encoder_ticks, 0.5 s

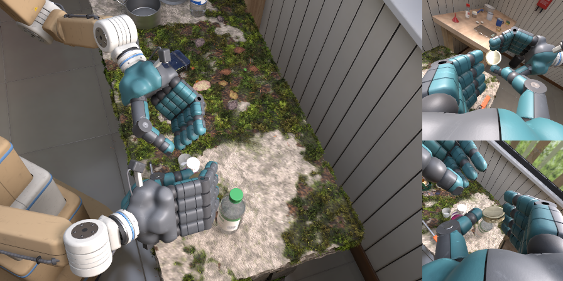R joints 32 -9 75 54 -67 -1, 630 140 310, 32 88 -34, 88 -15 45, 45, tips 0 -37 180, 43 34 184, 14 34 184, -14 34 184, -43 34 184. L joints -2 20 126 41 -54 96, 549 199 343, 82 -44 -36, -32 -88 34, 38, tips 0 34 180, 43 -30 184, 14 -30 184, -14 -30 184, -43 -30 184. Torso joints 689. Camera 781 -204 1094, -19 49 -85, 89 45 7
2408,1945,2906,2667,1287,2036,45,0,-37,180,43,34,184,14,34,184,-14,34,184,-43,34,184,2020,2281,3479,2516,1435,3135,38,0,34,180,43,-30,184,14,-30,184,-14,-30,184,-43,-30,184,689

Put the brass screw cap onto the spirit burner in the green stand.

2406,1944,2909,2663,1287,1609,31,0,-27,178,43,29,183,14,29,183,-14,29,183,-43,29,183,2089,2188,3372,2480,1435,3061,38,0,33,181,43,-30,184,14,-30,184,-14,-30,184,-43,-30,184,689
